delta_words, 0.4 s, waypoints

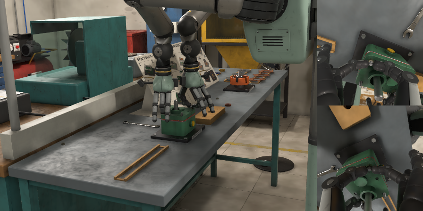R 113 418 1563, 0 100 1, 70 0 -71, 7, tips 0 -14 129, 23 84 142, 0 11 130, -23 83 142. L 6 418 1504, -1 100 0, 16 0 99, 7, tips 0 14 129, 23 -84 142, 0 -10 131, -23 -89 140. Base. Camera 511, -1 25 97, 100 4 0

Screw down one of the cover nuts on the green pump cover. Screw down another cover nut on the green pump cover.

R down 1 ccw 12 open 1t500499500i500501500m500500501r500501500 L right 0 ccw 12 open 1t500501500i500498499m500499500r500499499 B500500500
